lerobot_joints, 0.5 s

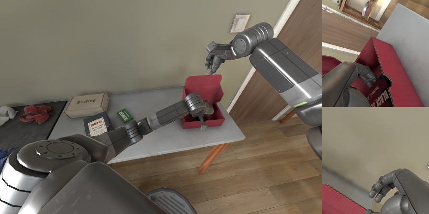R joints 90 2 -67 62 58 -63 23, 632 112 1084, 17 12 -98, 79 57 21, 20, tips 15 29 125, 24 65 125, 6 64 126, -10 41 66, -21 39 59. L joints 40 17 -41 96 19 -74 -9, 559 82 842, 28 28 -92, -71 71 0, 52, tips 15 -13 125, 23 -79 125, 7 -80 126, -10 -43 56, -22 -42 51. Torso joints 289. Base. Head 31 45. Camera 84 43 1378, 57 37 -74, 52 -85 -2
{"right_j1.pos": 90.0, "right_j2.pos": 1.9, "right_j3.pos": -66.9, "right_j4.pos": 61.9, "right_j5.pos": 58.4, "right_j6.pos": -63.1, "right_j7.pos": 22.8, "right_grip.pos": 21, "right_thumb_x.pos": 15.4, "right_thumb_y.pos": 29.4, "right_thumb_z.pos": 124.5, "right_index_x.pos": 23.8, "right_index_y.pos": 64.6, "right_index_z.pos": 124.9, "right_middle_x.pos": 6.0, "right_middle_y.pos": 64.0, "right_middle_z.pos": 125.5, "right_ring_x.pos": -9.7, "right_ring_y.pos": 40.6, "right_ring_z.pos": 65.8, "right_little_x.pos": -21.1, "right_little_y.pos": 39.0, "right_little_z.pos": 59.5, "left_j1.pos": 40.3, "left_j2.pos": 16.5, "left_j3.pos": -41.3, "left_j4.pos": 95.6, "left_j5.pos": 18.7, "left_j6.pos": -74.3, "left_j7.pos": -8.9, "left_grip.pos": 54, "left_thumb_x.pos": 15.3, "left_thumb_y.pos": -12.8, "left_thumb_z.pos": 124.7, "left_index_x.pos": 23.4, "left_index_y.pos": -79.2, "left_index_z.pos": 125.4, "left_middle_x.pos": 6.6, "left_middle_y.pos": -79.6, "left_middle_z.pos": 125.6, "left_ring_x.pos": -10.0, "left_ring_y.pos": -42.6, "left_ring_z.pos": 55.8, "left_little_x.pos": -21.7, "left_little_y.pos": -41.6, "left_little_z.pos": 50.5, "t1.pos": 288.8, "forward.pos": 0.0, "left.pos": 0.0, "turn_left.pos": 0.0, "pan.pos": 31.3, "tilt.pos": 45.3}

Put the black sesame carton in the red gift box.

{"right_j1.pos": 90.0, "right_j2.pos": 1.9, "right_j3.pos": -66.9, "right_j4.pos": 61.8, "right_j5.pos": 58.4, "right_j6.pos": -63.1, "right_j7.pos": 22.8, "right_grip.pos": 21, "right_thumb_x.pos": 15.4, "right_thumb_y.pos": 29.4, "right_thumb_z.pos": 124.5, "right_index_x.pos": 23.7, "right_index_y.pos": 64.7, "right_index_z.pos": 124.9, "right_middle_x.pos": 6.0, "right_middle_y.pos": 64.0, "right_middle_z.pos": 125.6, "right_ring_x.pos": -9.7, "right_ring_y.pos": 40.8, "right_ring_z.pos": 66.5, "right_little_x.pos": -21.3, "right_little_y.pos": 39.4, "right_little_z.pos": 59.1, "left_j1.pos": 40.3, "left_j2.pos": 16.4, "left_j3.pos": -41.4, "left_j4.pos": 95.3, "left_j5.pos": 18.7, "left_j6.pos": -74.1, "left_j7.pos": -8.9, "left_grip.pos": 65, "left_thumb_x.pos": 14.9, "left_thumb_y.pos": -5.6, "left_thumb_z.pos": 124.7, "left_index_x.pos": 23.5, "left_index_y.pos": -86.5, "left_index_z.pos": 125.5, "left_middle_x.pos": 6.6, "left_middle_y.pos": -87.1, "left_middle_z.pos": 125.9, "left_ring_x.pos": -10.1, "left_ring_y.pos": -42.8, "left_ring_z.pos": 57.3, "left_little_x.pos": -21.5, "left_little_y.pos": -41.1, "left_little_z.pos": 52.0, "t1.pos": 288.8, "forward.pos": 0.0, "left.pos": 0.1, "turn_left.pos": 0.0, "pan.pos": 31.3, "tilt.pos": 45.2}
